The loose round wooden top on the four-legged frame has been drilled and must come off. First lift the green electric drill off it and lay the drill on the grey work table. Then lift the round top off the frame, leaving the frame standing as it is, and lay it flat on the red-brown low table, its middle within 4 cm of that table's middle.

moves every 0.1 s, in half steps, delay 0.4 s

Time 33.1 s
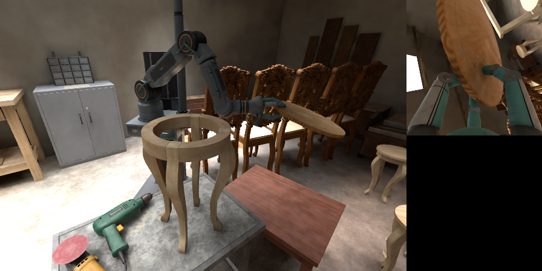C525 R586564454600496493508550586008t500494644i520513646m495503643e488499481

R522648543500502500500
R519646547500504502500
R516646550499506504500
R514644552501508504500t500519487
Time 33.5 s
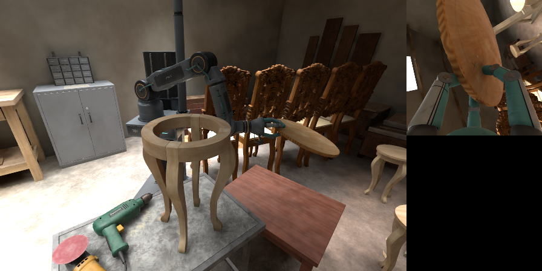C525 R591587460600496495506550586008t500494644i520513646m495503643e497515480

R513644554500510508500
R512644553502512511500
R507644555501514515500
R503644554503514515500
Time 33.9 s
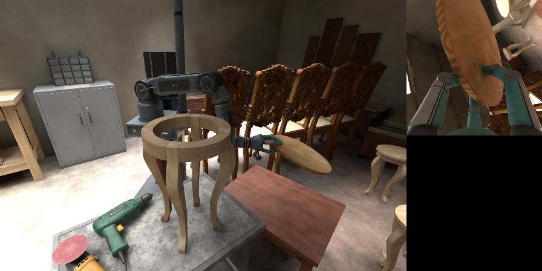C525 R595613468600500493506550586008t500494644i520513646m495503643e506536483

R499642553503514517500
R496640550505514517500
R496630540503510515500i466478476
R494614527502506509500
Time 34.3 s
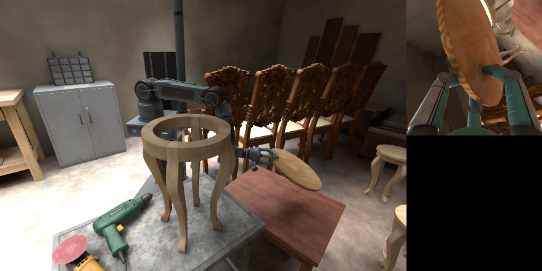C525 R597639476599509486508550586008t500494644i520513646m495503643e511556492

R495590513501504504500
R493572507501502504500
R487560503502500511500
R479558504503500515500
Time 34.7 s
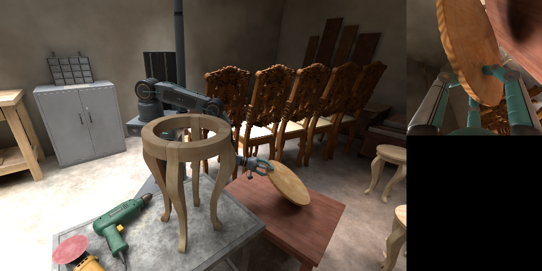C525 R597666485596521479508549587008t500494644i520513646m495503643e511579504

R477558503504500519500t500520487i468479477
R474560505506500522500
R479554504505500524500t500520486i468480476
R483550503506500522500m523487480
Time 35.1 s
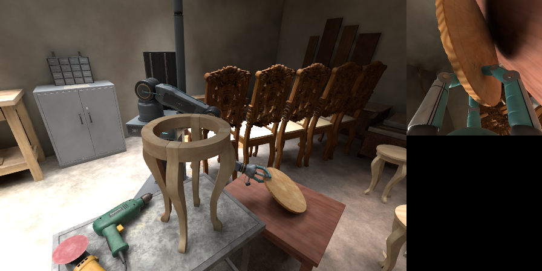C525 R596677486594526479507548587007t500494644i519512646m494502643e508587505

R485546503504500521500
R487546503504500519500
R487542503504500519500i467482476
R487540502505500517500
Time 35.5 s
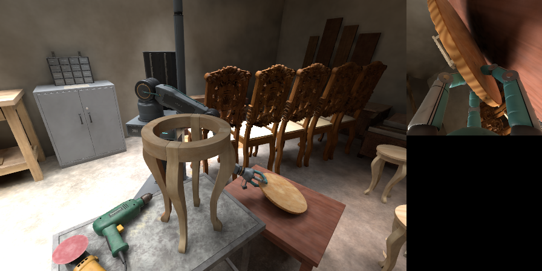C525 R592688486590538480501546589006t500495643i519511646m495503642e507590505

R489536502503500517500
R490530500503500515500t500519487i466481475
R494516501
hold
